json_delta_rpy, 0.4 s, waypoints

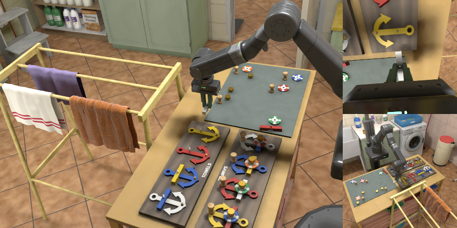R 692 -32 101, 0 0 -100, 100 2 0, 15. Base. Camera 199 1127 1109, 39 -67 -64, -90 -41 -12

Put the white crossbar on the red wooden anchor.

{"arm": {"position": {"x": -4.0, "y": 150.0, "z": -0.7}, "rotation": {"roll": 0.3, "pitch": -0.1, "yaw": -0.3}, "grip": 0.08}, "base": {"forward": -0.1, "left": 0.1, "turn_left": 0.0}}
